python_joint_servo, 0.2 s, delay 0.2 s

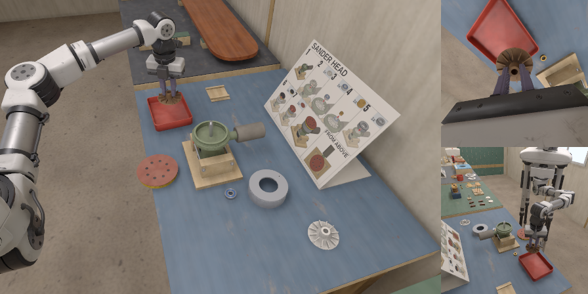R joints -40 101 87 71 81 97 -46, 853 45 937, 0 0 -100, 26 -97 -1, 22. Torso joints 560. Base. Camera 184 -419 1512, 64 26 -73, 40 -92 3
arm.servo_j([-0.703, 1.766, 1.511, 1.237, 1.407, 1.696, -0.809])
arm.gripper.move(0.022)
torso.move(0.560)
base.move(0.000, 0.000, 0.000)

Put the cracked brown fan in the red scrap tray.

arm.servo_j([-0.714, 1.701, 1.561, 1.214, 1.457, 1.628, -0.764])
arm.gripper.move(0.000)
